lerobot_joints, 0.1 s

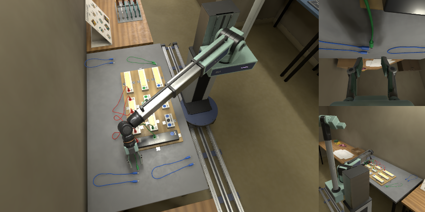R joints 61 83 206 206 42 -69 101, 624 -739 69, 68 7 -73, -12 99 -1, 50. Torso joints 705. Base. Camera 881 -663 1096, -50 12 -86, 22 98 0
{"j1.pos": 61.0, "j2.pos": 82.8, "j3.pos": 206.1, "j4.pos": 205.6, "j5.pos": 42.2, "j6.pos": -69.3, "j7.pos": 101.0, "grip.pos": 52, "t1.pos": 704.7, "forward.pos": 0.0, "left.pos": 0.0, "turn_left.pos": 0.0}

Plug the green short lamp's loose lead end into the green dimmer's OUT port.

{"j1.pos": 61.1, "j2.pos": 82.2, "j3.pos": 206.6, "j4.pos": 206.1, "j5.pos": 43.5, "j6.pos": -68.7, "j7.pos": 101.3, "grip.pos": 52, "t1.pos": 704.8, "forward.pos": 0.0, "left.pos": 0.0, "turn_left.pos": 0.0}
